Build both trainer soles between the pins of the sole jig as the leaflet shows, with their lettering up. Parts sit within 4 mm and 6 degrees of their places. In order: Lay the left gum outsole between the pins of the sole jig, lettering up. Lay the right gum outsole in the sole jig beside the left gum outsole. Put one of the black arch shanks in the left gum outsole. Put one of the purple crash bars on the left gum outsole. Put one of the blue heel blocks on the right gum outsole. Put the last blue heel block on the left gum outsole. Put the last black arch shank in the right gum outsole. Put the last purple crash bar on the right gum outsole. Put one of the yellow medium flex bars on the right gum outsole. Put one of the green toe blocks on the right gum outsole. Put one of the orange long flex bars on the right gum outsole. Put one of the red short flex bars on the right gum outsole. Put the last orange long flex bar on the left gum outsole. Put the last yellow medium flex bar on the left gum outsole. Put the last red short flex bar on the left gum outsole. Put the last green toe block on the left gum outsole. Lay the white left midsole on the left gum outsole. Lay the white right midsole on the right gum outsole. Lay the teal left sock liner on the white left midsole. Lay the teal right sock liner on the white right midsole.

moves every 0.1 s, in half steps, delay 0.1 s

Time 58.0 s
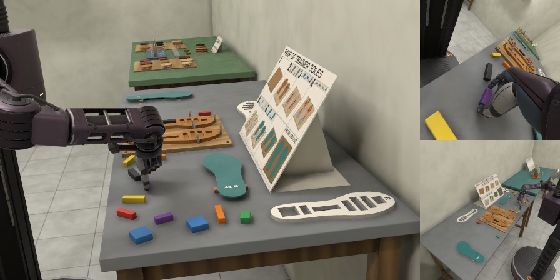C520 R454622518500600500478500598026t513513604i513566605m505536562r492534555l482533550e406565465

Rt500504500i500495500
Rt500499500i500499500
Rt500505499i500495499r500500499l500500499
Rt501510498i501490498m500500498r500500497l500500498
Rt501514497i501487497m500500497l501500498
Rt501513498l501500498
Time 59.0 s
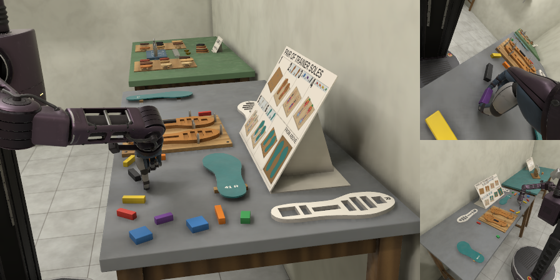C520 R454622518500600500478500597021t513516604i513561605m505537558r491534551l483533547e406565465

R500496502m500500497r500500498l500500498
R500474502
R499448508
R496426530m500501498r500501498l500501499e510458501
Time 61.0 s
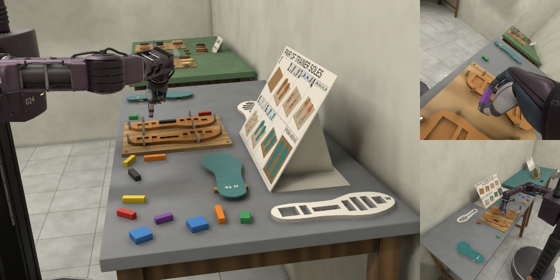C520 R448605611485599497485500599021t513516604i513561605m505538553r492535548l482534544e436557529

R497536550
R499526518502502498500
hold
R498500500
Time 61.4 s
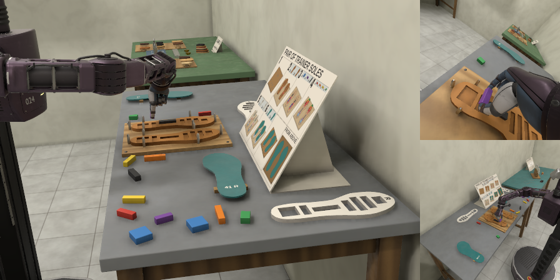C520 R448611624483598497486500599021t513516604i513561605m505538553r492535548l482534544e433561543

R498500500500500500500
hold
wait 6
R500500498
hold
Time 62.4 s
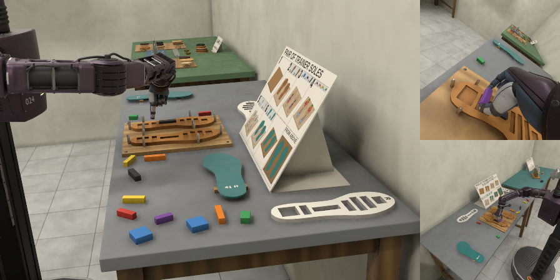C520 R448611624483598498487500599021t513516604i513561605m505538553r492535548l482534544e434562542

hold
hold
R500510500492498499500
R500520500486496496500e493510523
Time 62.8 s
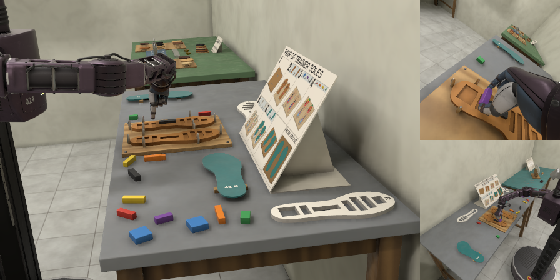C520 R448611624483598497486501599021t513516604i513561605m505538553r492535548l482534544e434562542

R500520502490498497500e493514517
R500516500496500499500e495514505
R498514498
R498510500
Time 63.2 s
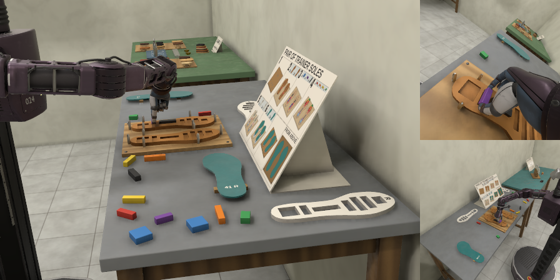C520 R448615623484598491485507599021t513516604i513561605m505538553r492535548l482534544e432564546

R502506502
R501504504501500496500
R496504499509500481500e506510471
R491504495519500468500t501511498i500491498r500501499l500501499
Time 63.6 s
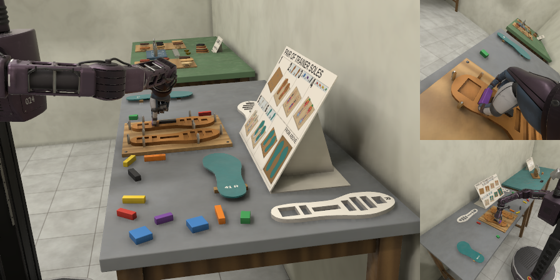C520 R448617624487599492485506599021t513515604i514560605m505538553r492535548l482534544e432565546

R493502495516500476500t500504500i500497500r500501500l500501500
R496500497t500499500i500502500r500499500l500500501
R498500500500500498500t500497500i501503500r500499500l500499501
Rt500495500i500504500
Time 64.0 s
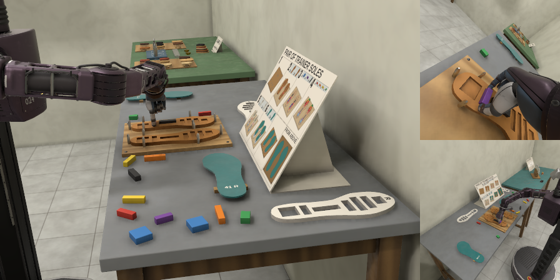C520 R448617623500600500486500599024t513514605i513563605m505538553r492535548l482535544e434566538

Rt500492500i500508500m500499504r500499503l500500501
Rt500494500i499509500m500498506l500500503
Rt500498500i499508500m500499507r499501505l501499503
Ri499505500m500500505r500500505
